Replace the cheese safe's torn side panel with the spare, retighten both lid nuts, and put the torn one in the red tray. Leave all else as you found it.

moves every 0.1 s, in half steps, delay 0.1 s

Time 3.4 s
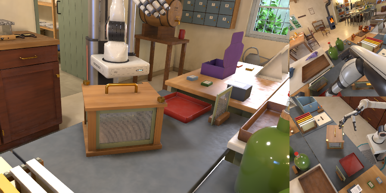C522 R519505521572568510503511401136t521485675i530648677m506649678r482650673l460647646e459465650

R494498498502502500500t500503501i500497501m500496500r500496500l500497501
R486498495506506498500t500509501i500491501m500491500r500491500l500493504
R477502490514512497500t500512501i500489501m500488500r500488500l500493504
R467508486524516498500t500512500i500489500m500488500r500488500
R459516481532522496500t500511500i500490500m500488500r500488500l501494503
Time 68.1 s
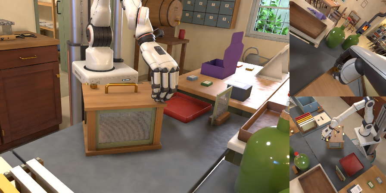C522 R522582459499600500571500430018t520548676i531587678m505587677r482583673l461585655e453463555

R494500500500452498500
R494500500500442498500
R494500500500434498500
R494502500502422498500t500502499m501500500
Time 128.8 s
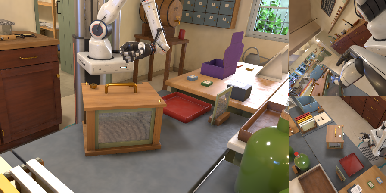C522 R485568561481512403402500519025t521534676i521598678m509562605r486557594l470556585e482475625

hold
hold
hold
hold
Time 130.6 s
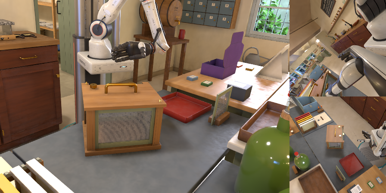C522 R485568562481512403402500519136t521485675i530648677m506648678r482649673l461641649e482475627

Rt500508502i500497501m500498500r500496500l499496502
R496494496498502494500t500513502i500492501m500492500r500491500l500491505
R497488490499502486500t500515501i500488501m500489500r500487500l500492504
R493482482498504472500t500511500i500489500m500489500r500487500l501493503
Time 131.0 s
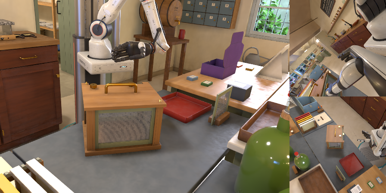C522 R485568562481512403402502520131t521492677i530644678m506646678r482645672l460641649e481475627

R491478477497506460500t500509500i500490500m500489500r500487500l500492503
R490480473497508450500t500511500i500490500m500488500r500487500l500490503
R490484471498508442500t500511500i500490500m500488500r500487500l499488501
R488486471496510440500t500510500i500490500m500488500r500487500l499492500
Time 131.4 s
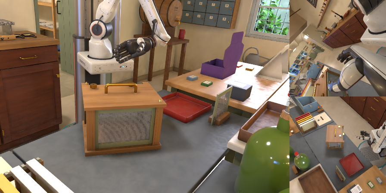C522 R483564557480515403407530523102t521507677i530629679m506630678r482628672l462625655e468468627

R488490473496512442500t500509500i500490500m500488500r500488500l499495498
R492492473496514442500t500508500i500490500m500488500r500488500l500493499
R492492475496516442500t500509500i500489500m500488500r500488500l500489500
R491492477494518439500t500509500i500488500m500488500r500488500l500487500
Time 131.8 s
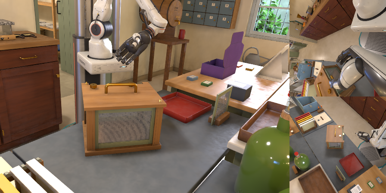C522 R481562551480520404433568528075t521519677i530616678m506614678r482611672l461615655e449462630

R493494478494518441500t500510500i500487500m500487500r500488500l500488500
R495496478494520441500t500510500i500486500m500487500r500488500l500488500
R498496476494520441500t500511500i500487500m500488500r500495500l500495500
R497496478494522443500t500512500i500493500m500494500r500496500l500496500
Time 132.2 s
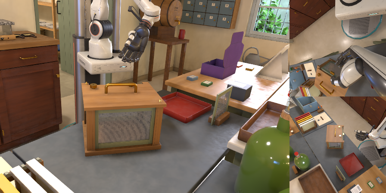C522 R480562546475525406475592531047t521531677i530599679m506598678r482595673l461598655e434461636

R497496478494524443500t500502499i500497499
R501498478493522445500t500507498i500495499m500497499
R503498478493524445500t500502499i500498499m500499499
R503498476495526446500t500509499i500496499m500498499
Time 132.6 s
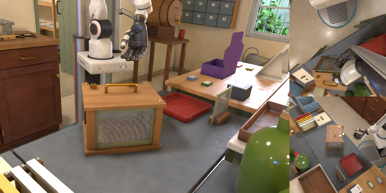C522 R480561541470531410521594526030t521539676i530591678m506591678r482592673l461595655e425462643

R506498474495524446500t501512497i500494498m500497499
R506498472495526446500t501515496i500493498m500496499
R508498470496528444500t500494502i500504502m500502501
R510498469496528444500i500507502
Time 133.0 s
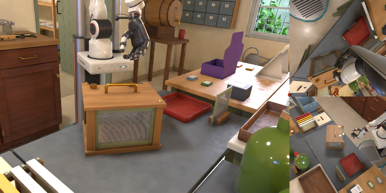C522 R481562536466542415562577513011t522553673i530584676m506588677r482592673l461594655e422463650

R508500466498528444500t499489503
R508500462498530444500
R509500458498530444500
R511504459498528444500
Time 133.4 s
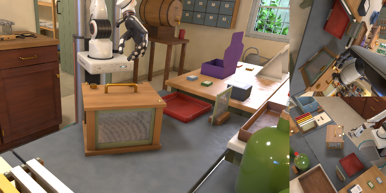C522 R484562529468555423590544494027t521542677i530591678m506591678r482592673l461594655e423463653

R509504456497528446500
R505504452499528446500
R503504450499528446500
R499506448499526446500
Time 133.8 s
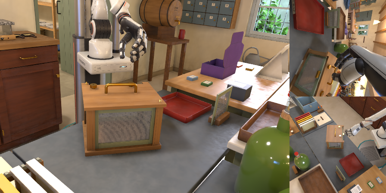C522 R487563520477567429596503472027t521542677i530591678m506591678r482592673l461594655e428462649

R496506444499526446500
R492508439499528446500
R488510437498528444500
R484512437496528444500
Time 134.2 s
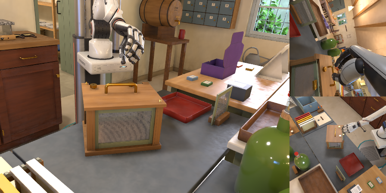C522 R488564508493574434582466453027t521542677i530591678m506591678r482592673l461594655e434461638

R478514438495528446500
R474518438495526446500
R470520440493526447500
R471522444493522455500
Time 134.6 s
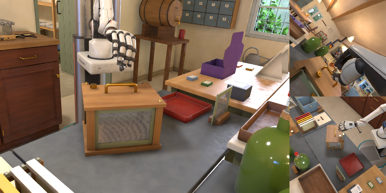C522 R485565494512573432549436441027t521542677i530591678m506591678r482592673l461594655e438462621

R477524452494518466500
R484520465495512478500
R491516477497506488500
hold
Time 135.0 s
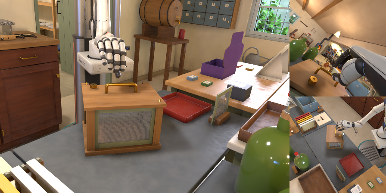C522 R481568483523565428522424438027t521542677i530591678m506591678r482592673l461594655e441467605

R500504498
hold
hold
hold
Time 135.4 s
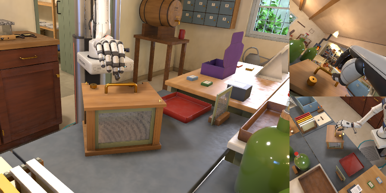C522 R481570482523564427520423439027t521542677i530591678m506591678r482592673l461594655e442468602

hold
R500500504
R502500504
hold
R500498502
hold
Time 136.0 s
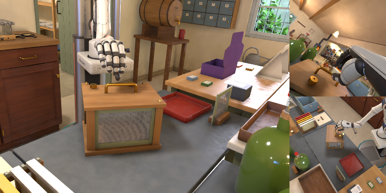C522 R481570482523564427520424439027t521542677i530591678m506591678r482592673l461594655e442468602

hold
R504508496
R509518491
R513528481500498500500
R516532475
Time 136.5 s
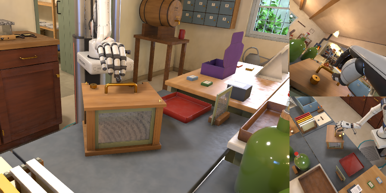C522 R482573480523565427520424439027t521542677i530591678m506591678r482592673l461594655e443469600

R514532475
R509522481
R505514490
R500506498
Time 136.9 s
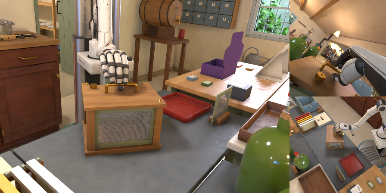C522 R485579475524565428520424439027t521542677i530591678m506591678r482592673l461594655e445474591

hold
R498500502
R500500502500498500500t500503500i500498500m500497500r500497500l500497500
Rt500505500i500496500m500495500r500495500l500495500
Rt500505500i500496500m500495500l500495500
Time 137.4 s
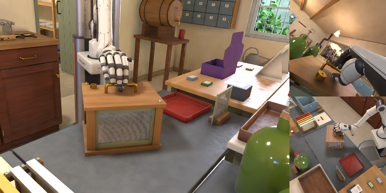C522 R485580475524565428521424439026t521543676i530590678m506591678r482591673l460594655e445475590

Rt500504500i500495500m500495500r500495500l501495500
Rt500504500i500495500m500495500r500495500l501495500
Ri500495500m500495500r500495500l500495500
Rt500504500i500495500m500495500r500495500l500495500
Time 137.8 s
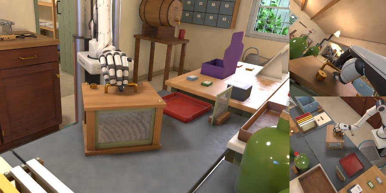C522 R485580475525565428521424439014t522549676i530584678m506584678r482584673l461587655e445475590

Rt500504500i500495500m500495500r500495500l500495500
Rt500504500i500495500m500494500r500495500l500495500
Rt499501500i500499500m500494500r501500500l500495500
Rt500508497i500496498m500498498r501498499l500496500
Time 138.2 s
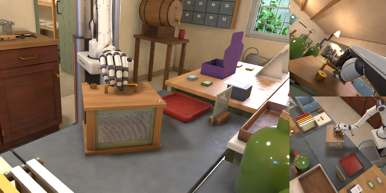C522 R485580475525565428521424439005t522553677i530579678m506578679r482579673l461580655e445475590

Rt501517494i499491496m500497497r501496499
Rt503524491i499487495m500495496r500496498
R498492504r500496498
R498484504m500494497r500495498l500499500
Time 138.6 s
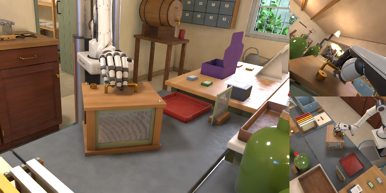C522 R485580475525565428521424439000t522556676i530578678m506577678r482579673l461576655e445475589

R498474502r501496499
R498464502
R500458502
R500452504
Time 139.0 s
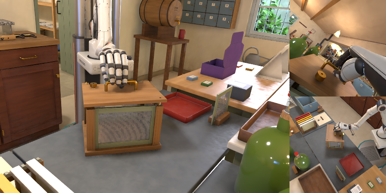C522 R485577475525565428521424439000t522555676i530577677m506576677r483577673l461575655e444473592

R500456504
R502464500
R504480500
hold
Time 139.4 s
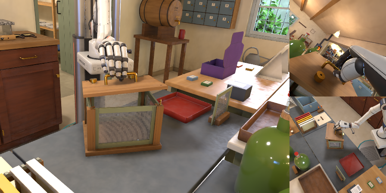C522 R485570475524565428521424438000t522555676i529576677m506575677r483576672l461575655e443470598

hold
Rm500497499r500498499
hold
R508492506
R515492511
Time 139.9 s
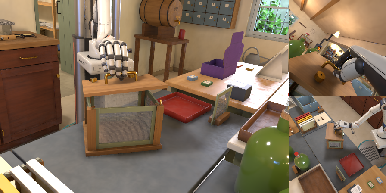C522 R485569475524565428521424439000t522555676i529575677m505574677r483576672l461575655e443470599

R529492520i500491497
R540492529502500502500t503523491
R548496535506498506500i499493497
R554498539507498508500
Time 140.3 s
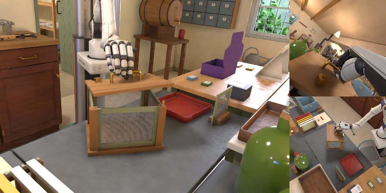C522 R491569480524566429522425438000t521556676i530573677m505574677r482578673l461575655e445469601

R556500542511498511500i499495498r500495498
R554504539513498511500t504521492i500493497
R546508535511498511500t505520493r501493497
R538514528511498509500
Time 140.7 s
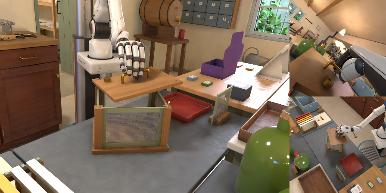C522 R501572488519573435528432432000t520558675i530572676m505573676r482579673l461575655e447467607

R525518520m501499500
R513522513504500502500
R506522506l500499500
R502518504
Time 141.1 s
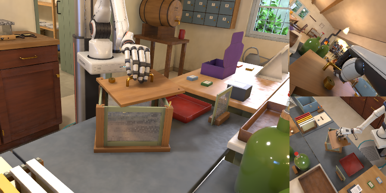C522 R506577491517576438532436430000t520557675i530572676m506573677r482580674l461575655e450467607

R500512504
R500506504t504521492m500497498r501495498
Rl501499500
hold
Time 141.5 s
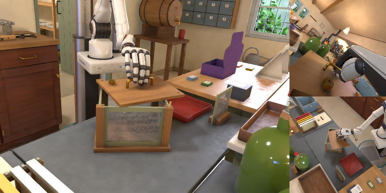C522 R506580491517576438532436430000t520558675i530572676m506572676r482581674l460575655e451468605

hold
R500502502t503517493i499495498m500500499r500496498l501501500
Rt502504498i500504501m499507501r500502499l499509501
R500500502t502489501i500515502m500509500r500508499l500512500
Rt501484502m500517502r500509499l500513500
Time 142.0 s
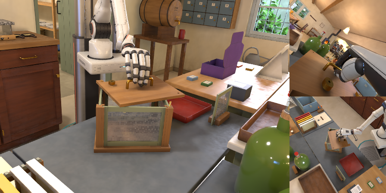C522 R506581491517577438532436430000t520557675i530575676m506576676r482582673l460580656e451469604

Rt501484502i500513502r500508500l501507499
Rt500492501i500506501l501508499
hold
Rl500504500
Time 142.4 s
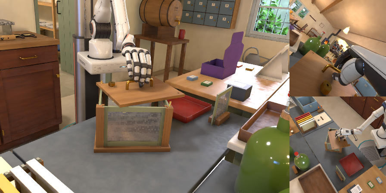C522 R506580491517576438531436430025t521544676i530590678m506591678r482591673l461592655e451468605

R498502504t500496501
R498500506
Rt500495501
R498498506
R496498506
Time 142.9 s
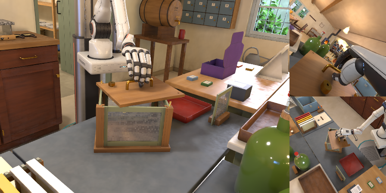C522 R506580492517577438531436430026t521543676i530590678m506591678r482591673l461594655e451468605

hold
R498494506t500496501
R498490508
R495480514
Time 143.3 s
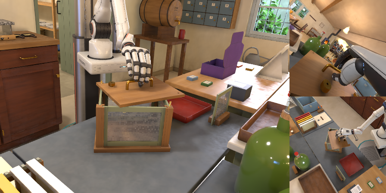C522 R505580493517577438531436430027t521542677i530590678m506591678r482591673l461594655e450468606

R495470518t500501500
R493462520504498502500t500499499i500504499m500504500r500504500l500504500
R493460520508498504500
R493462512514498505500i500504500
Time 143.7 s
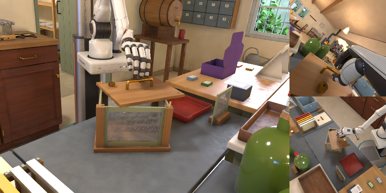C522 R505574496517577439532437429030t521540677i530591678m506592678r482592673l461595655e447465613

R496468502520496507500
R496474494523494511500
R499478490527492512500
R499480488529492512500
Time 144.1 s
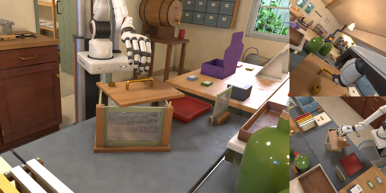C522 R503568497512586450538449422035t521538676i530595678m506595678r482595673l461598655e442463622

R497482484529490512500
R497490484527490510500
R497496484526490508500
R501502488526486508500
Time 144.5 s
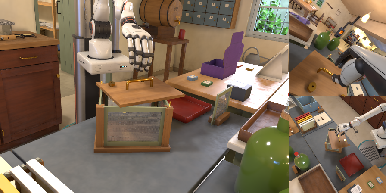C522 R502566495506595471547472416035t521538676i530595678m506595678r482595673l461598655e442463620

R501504490528486508500
R501506492526486506500
R498506494520488503500
R500506496516492503500
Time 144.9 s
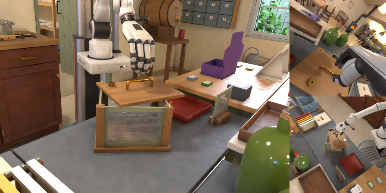C522 R502568493502600491557492418035t521538676i530595678m506595678r482595673l461598655e444465611

R500504498510496501500
R498502500504498500500
hold
hold
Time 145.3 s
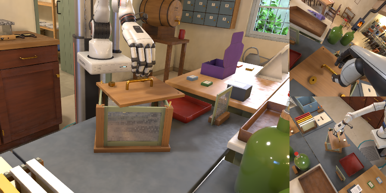C522 R502569493500600500561500420035t521538676i530595678m506595678r482595673l461598655e445467606

hold
R498508500
R496518498500502500500
R494530496
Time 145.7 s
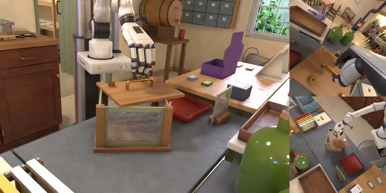C522 R502570492500600500560500420035t521538676i530595678m506595678r482595673l461598655e445467605

R494536496500502500500
R494536500
R496530502
R498522502
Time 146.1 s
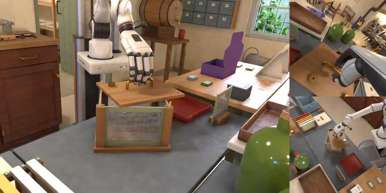C522 R501578492500600500559501420035t521538676i530595678m506595678r482595673l461598655e446469602

R500514502
R500508502
hold
hold
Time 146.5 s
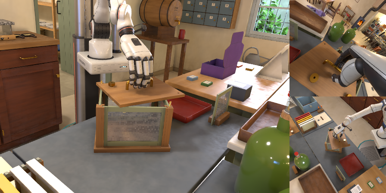C522 R501581491500600500559500420035t521538676i530595678m506595678r482595673l461598655e447469600

Rt500503500i500497500m500497500r500497500l500497500
Rt500505500i500495500m500495500r500495500l500495500
Ri500495500r500495500l500495500
Rt500504500i500495500m500495500r500495500l500495500
Rt500503500i500495500m500495500r500495500l500495500
